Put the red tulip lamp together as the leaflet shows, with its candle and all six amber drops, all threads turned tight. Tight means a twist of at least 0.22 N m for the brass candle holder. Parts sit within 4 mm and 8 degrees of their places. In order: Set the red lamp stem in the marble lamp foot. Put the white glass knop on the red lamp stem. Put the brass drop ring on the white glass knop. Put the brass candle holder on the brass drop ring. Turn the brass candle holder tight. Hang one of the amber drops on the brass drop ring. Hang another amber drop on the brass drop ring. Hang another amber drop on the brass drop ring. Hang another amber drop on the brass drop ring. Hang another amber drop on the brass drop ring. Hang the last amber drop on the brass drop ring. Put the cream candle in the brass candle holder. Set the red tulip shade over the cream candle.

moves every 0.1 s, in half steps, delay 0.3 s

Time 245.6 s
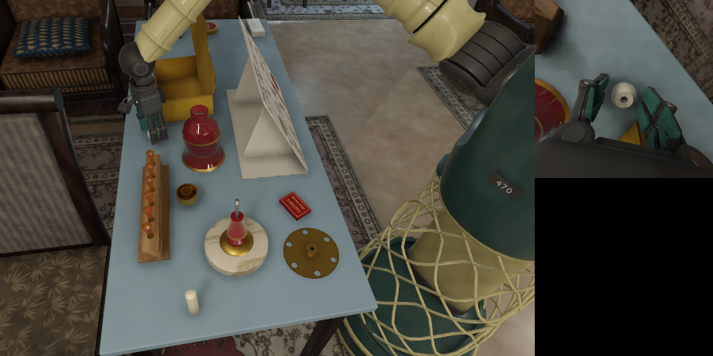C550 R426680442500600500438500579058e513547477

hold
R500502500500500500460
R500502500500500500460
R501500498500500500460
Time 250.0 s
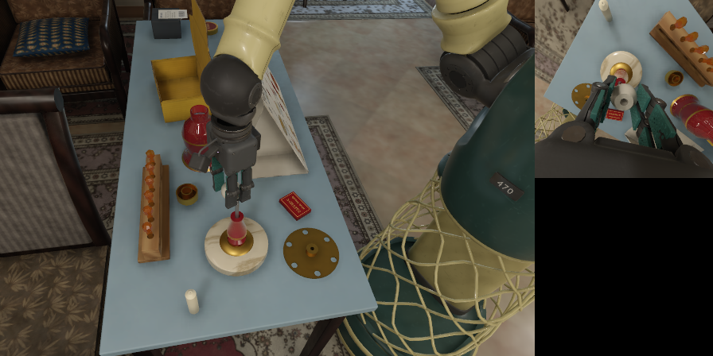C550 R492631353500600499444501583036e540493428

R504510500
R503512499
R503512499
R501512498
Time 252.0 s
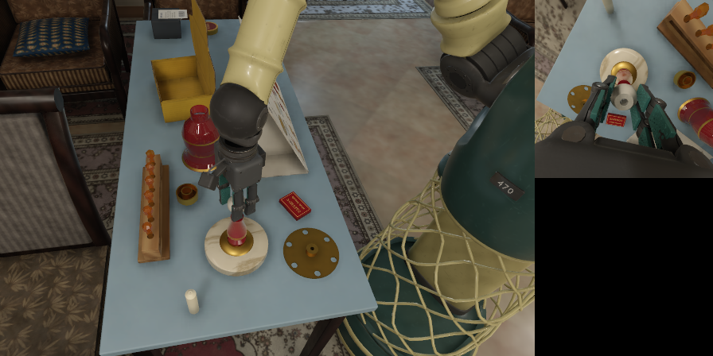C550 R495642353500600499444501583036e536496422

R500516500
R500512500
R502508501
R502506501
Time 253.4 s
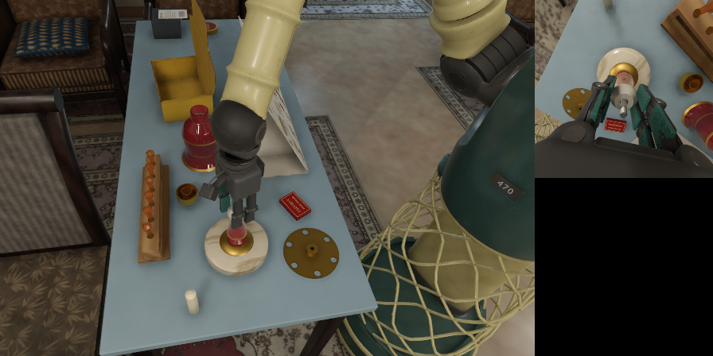C550 R495648353500600499444501583036e533498418

R503494499
R503474499
R500452500
R500428500
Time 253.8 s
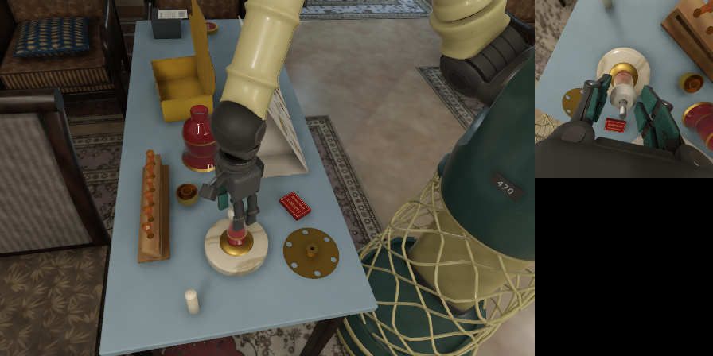C550 R495648353500600499444501583050e533499418

R517424502e543466548
R559438507e557458539
R596474509e560456518
R612520508502498501500e548466484
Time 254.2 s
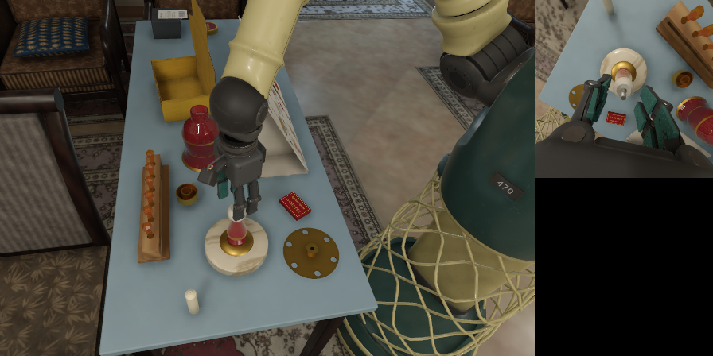C550 R495636353500600499444501583050e538494423

R607562504e526482448
R590592498501498498500e504498415
R575608492
R567614491
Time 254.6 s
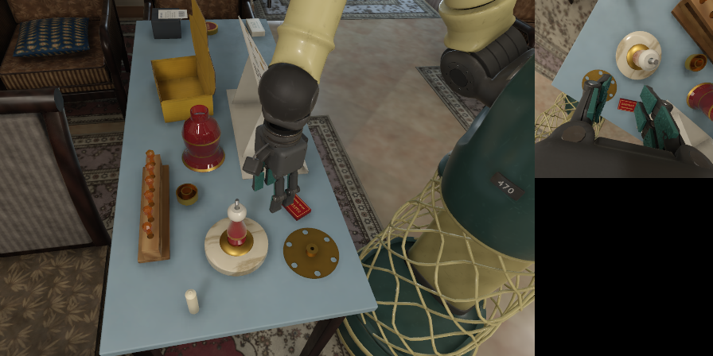C550 R515634355499600500443500582050e549486425

R563606491499498497500
R554592491
R543578494
R527560495
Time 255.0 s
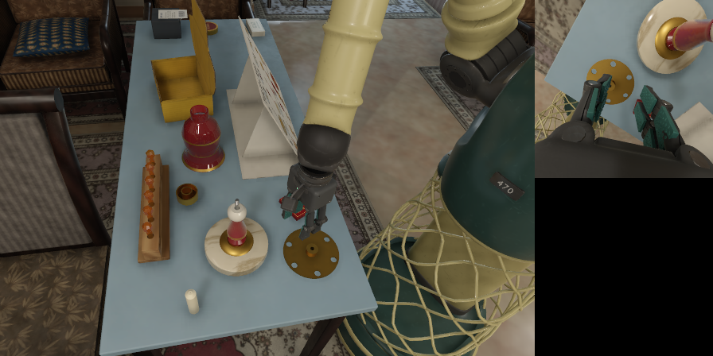C550 R531657353500600500443500582050e548489400

R514542498
R506520501
R502506501
hold
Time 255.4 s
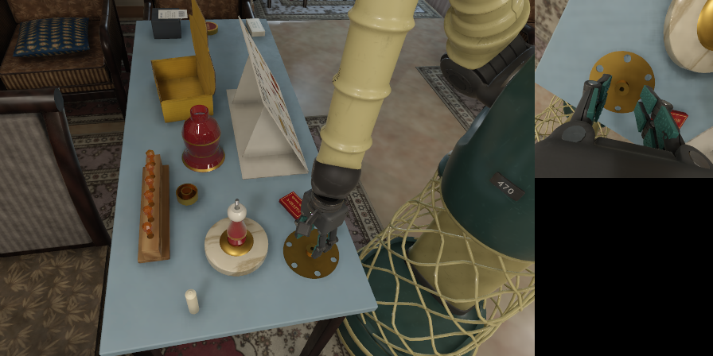C550 R539672352500600500442500582050e548497375

hold
R501512498
R503524499
R503532499
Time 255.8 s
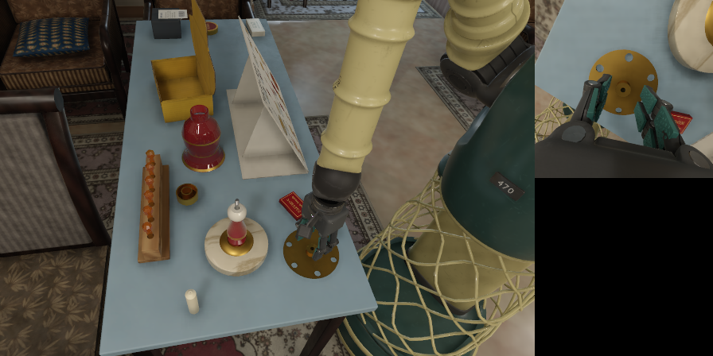C550 R539673352500600500442500582050e548499371

R500532500
R500526500
R500520500
hold
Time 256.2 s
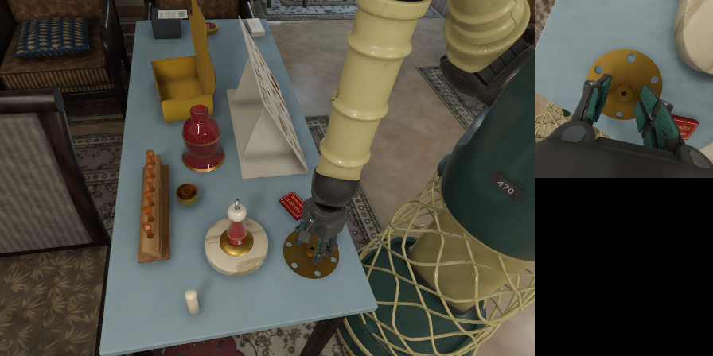C550 R540678352500600500442500582050e547502367

hold
R502502501
hold
hold
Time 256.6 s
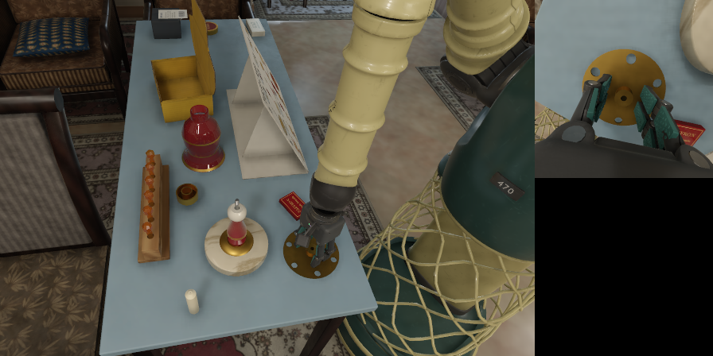C550 R539681352500600500442500582050e546505362

hold
R500502500500500500460
R500502500500500500460
R500502500500500500460
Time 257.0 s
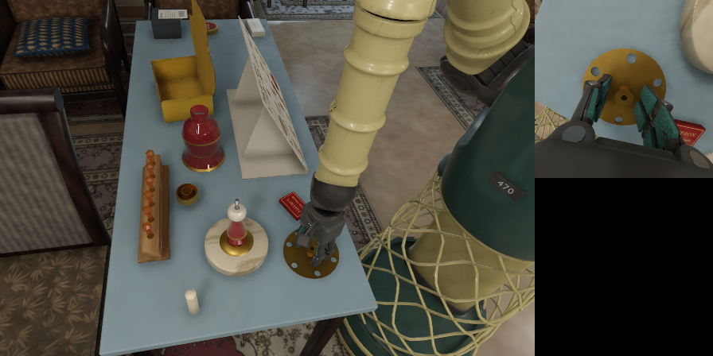C550 R540681352500600500442500582050e547505362

R500502500500500500466
hold
hold
R500492500
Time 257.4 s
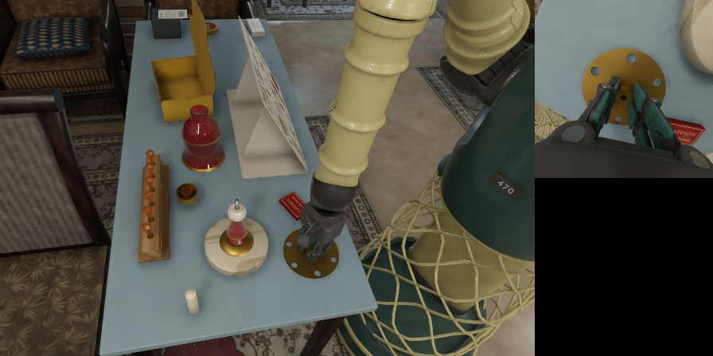C550 R540681352500600500442500582025e547505362

R500472500
R496446500
R488422501e509436614
R474406503500502500500e504432645
R461392503500504500500e504438667
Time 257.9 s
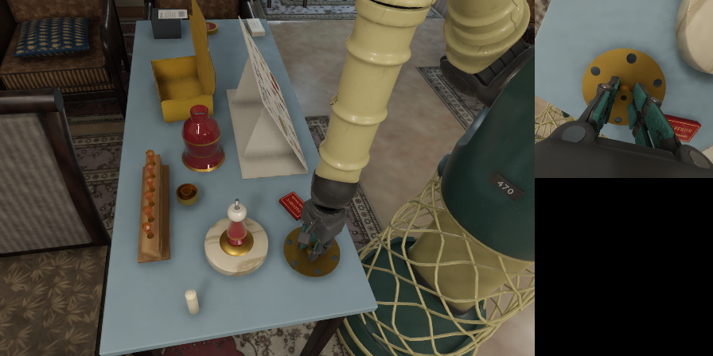C550 R539677352500600500442500582025e547503365

R451386505500504500500e508448673
R445382504500504500500e515460664
R437386505500506500500e520472646
R429388503500506500500e519482623
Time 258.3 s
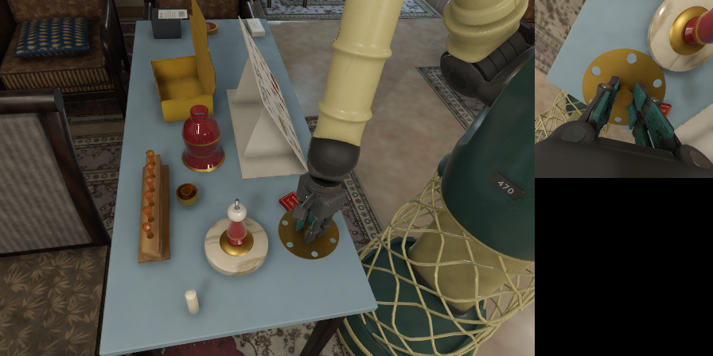C550 R533655352500600500444500583025e549490391

R419406502500506500500e507496595
R402434501e488510561
R394470497500504500500e470524530
R405504493e460528505
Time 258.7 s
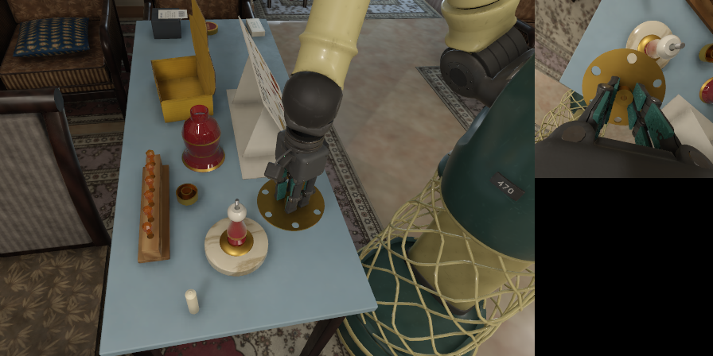C550 R520631354500600499447501585025e552484422

R429524494501502503500e463526489
R457530497501502503500
R479524498
R492512498
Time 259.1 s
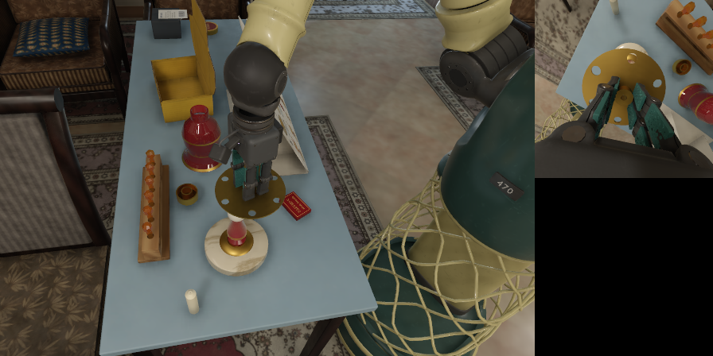C550 R499626353501600499449501586025e546488430

R498504499
hold
hold
R503502499
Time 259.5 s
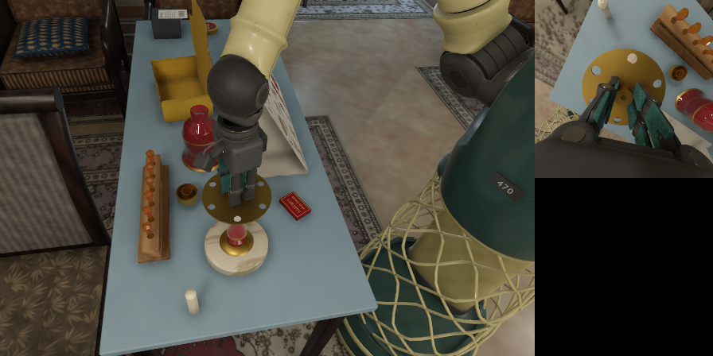C550 R495630353500600500449501586025e541492427

R503506499500498500500
R501510498500496500500
R500512500500496500500
R500510500500496500500
R502510501
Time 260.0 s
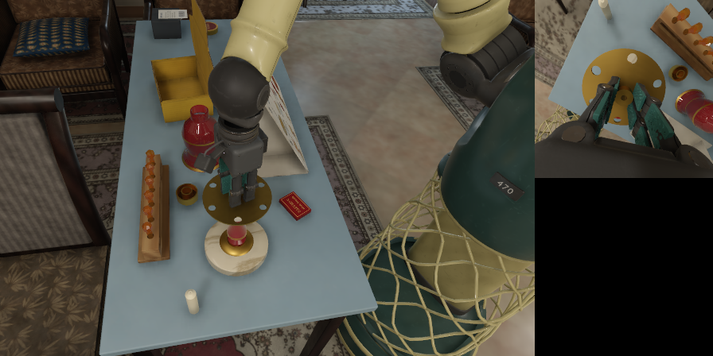C550 R495631353500600500448500586025e541492427

R503510499
R501512498
R501512498
R500510500
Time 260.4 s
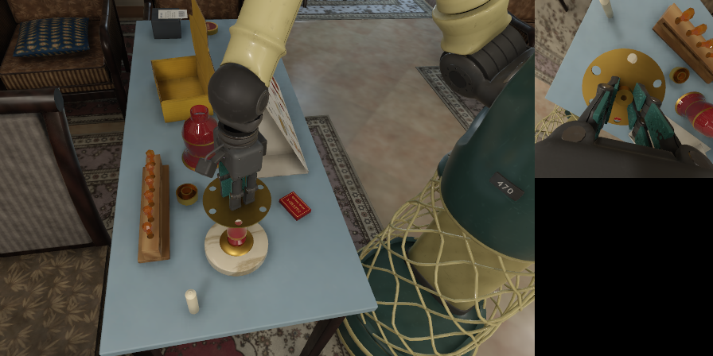C550 R495633353500600500446501584025e540493426

R500510500
R500510500
R502510501
R503510499
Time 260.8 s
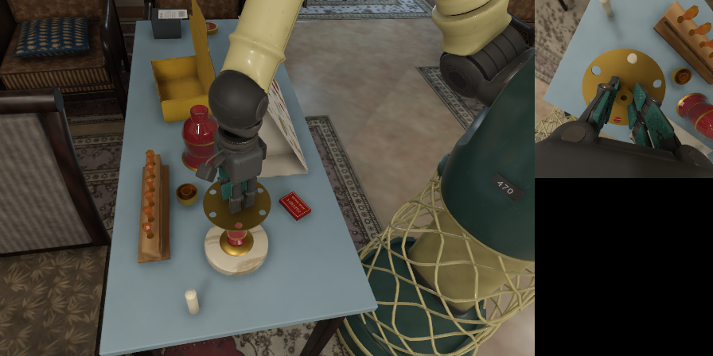C550 R495636353500600500446500584025e539494424

R501510498
R501510498
R500512500
R502512501
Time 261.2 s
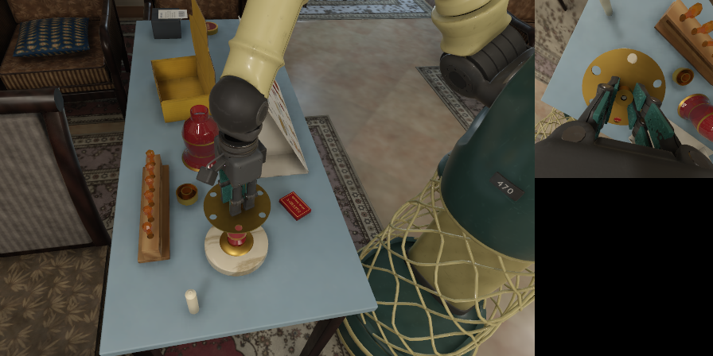C550 R495638353500600500446500584025e538494423

R502508501
hold
hold
R500502500500500500540
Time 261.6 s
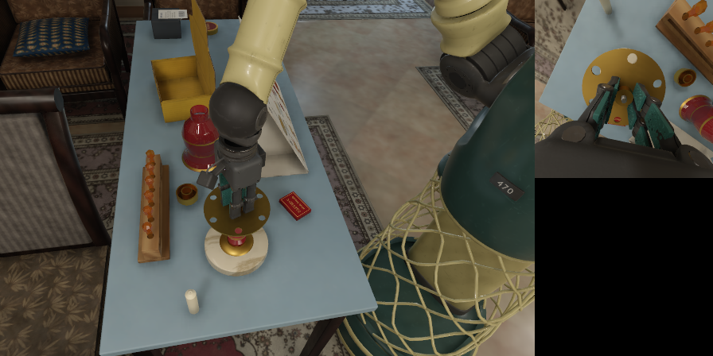C550 R495641353500600500446500584025e537495422

R501502498500500500540
R501502498500500500540
R500502500500500500535
hold
hold
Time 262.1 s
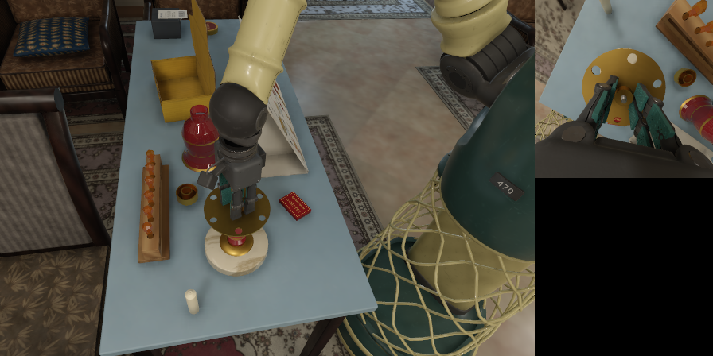C550 R495641353500600500446500584039e537495421

R501492498
R501472498
R495452506500502500500e521484539
R483440516500504500500e524484552
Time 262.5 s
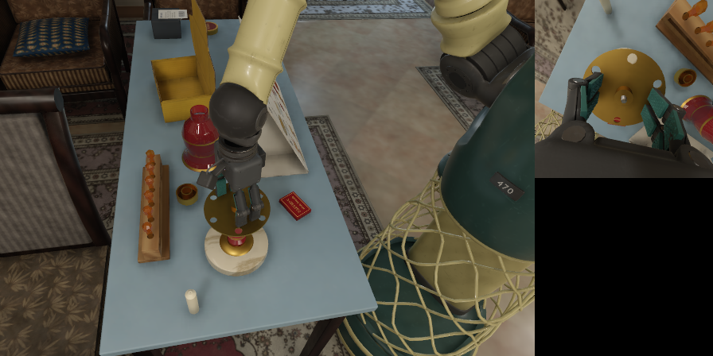C550 R495641353500600500446501584074e537495422

R458448535500508500500e516490557
R431470558500512500500e500504558
R415500574500516500500e485518553
R410530578500518500500e472528538
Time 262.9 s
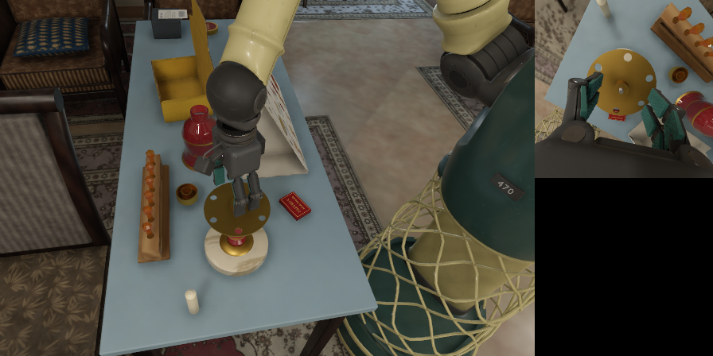C550 R493631354500600499448501585074e540493428

R417558573502520501500e462536519
R430584561502520501500e453544501
R444600550502520501500e451548487
R452608543502518501500e448550479
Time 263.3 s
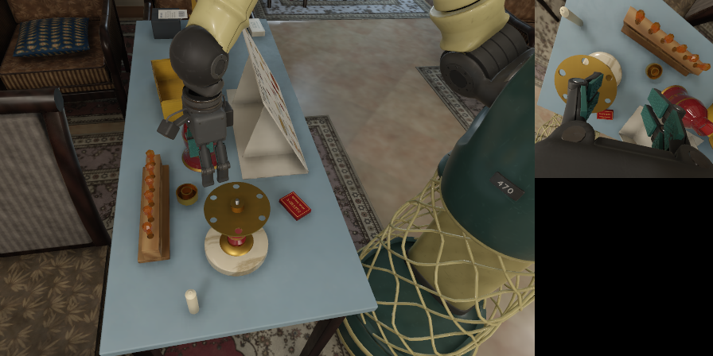C550 R477629369500600499457501590074e537496439

R464602533501516503500e452548476
R475592523501512503500e460542478
R487576513501510503500e469536478
R495560506
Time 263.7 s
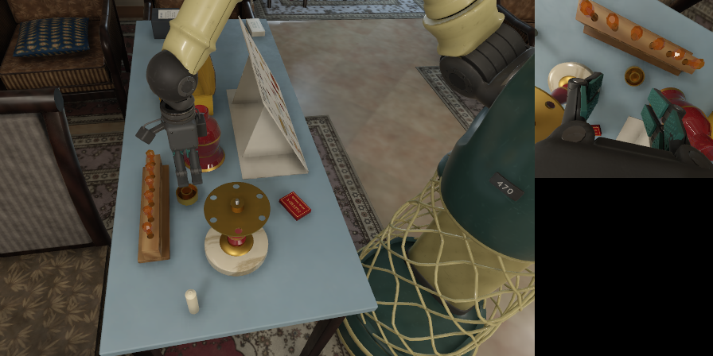C550 R464649380501600499471501596074e526508438

R497538501
R500516500500502500500
hold
hold
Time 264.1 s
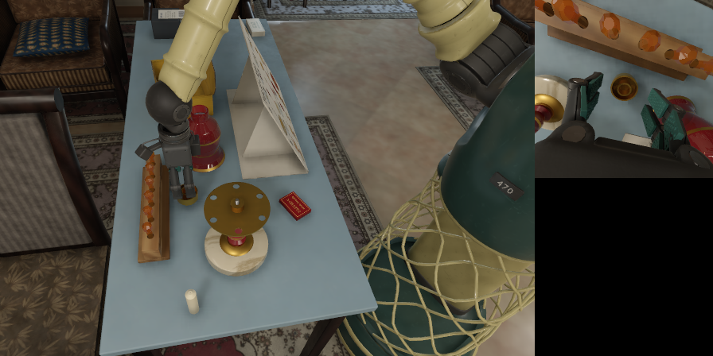C550 R460665384500600500478500598074e518516434

R501502498
hold
R501504498
R506512501
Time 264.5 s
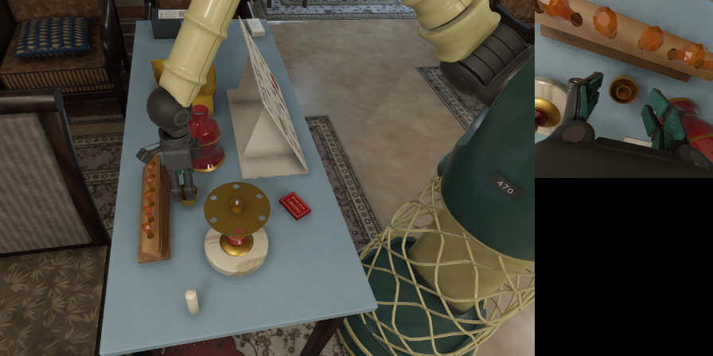C550 R460667385500600500479500598074e517517433

R508526502
R505536503
R502540501
R502536501
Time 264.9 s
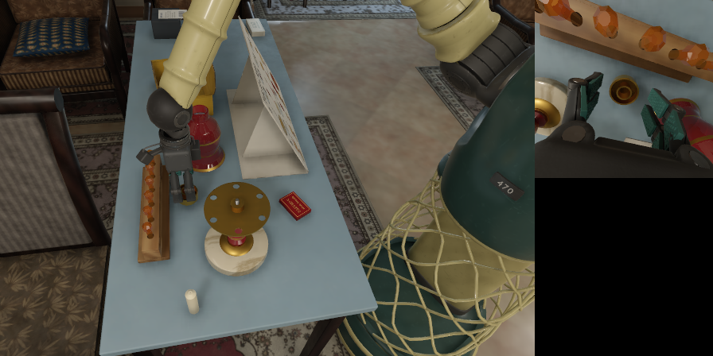C550 R460668384501600500479500598074e516518432

R501526498
R503514499
hold
hold
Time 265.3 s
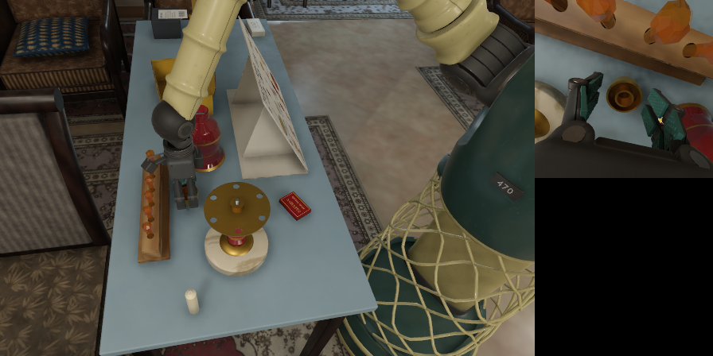C550 R461676385501600500479500598074e513522429

R500500500
R500500500499500502460
R500502500499500502460
R500502500500500500460
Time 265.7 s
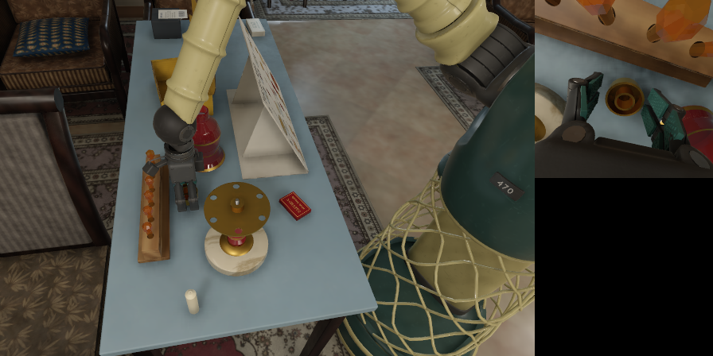C550 R461678385500600500479500598074e513523429

R500502500500500500460
R500500500500500500490
R501482498500500500490
R501462498500496500490
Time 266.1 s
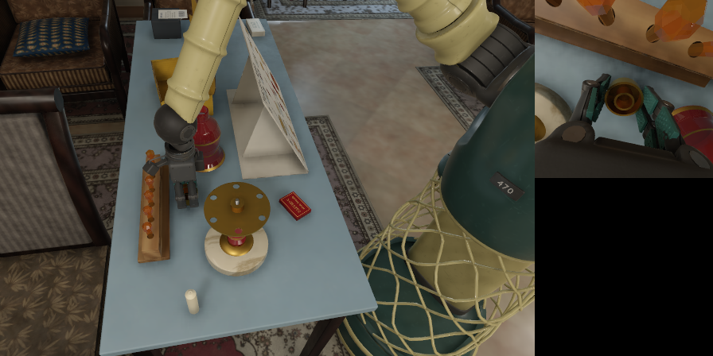C550 R461677385500600500479500598053e513523429

R505446498500482500500e525470535
R513442497500464500500e526470551
R521442497500446500500e526474560
R529444496501436498500e528478565
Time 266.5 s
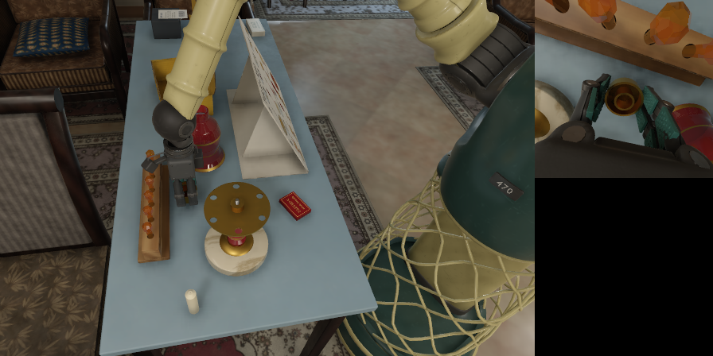C550 R461674385500600500478500597053e515520430

R531446495503430499500e527486567
R530448493500426500500e525490568
R530452493500426500500e521496566
R530456493501426498500
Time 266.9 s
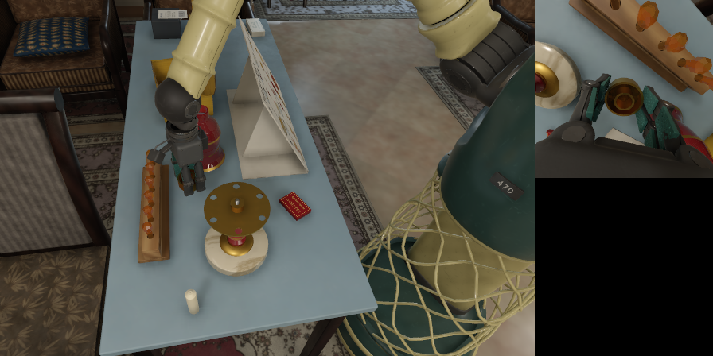C550 R465661384500600500444500583053e520515442

R530460493501426498500
R529458492501426498500
R529460490500428500500e513510555
R529460490500428500500e511514555
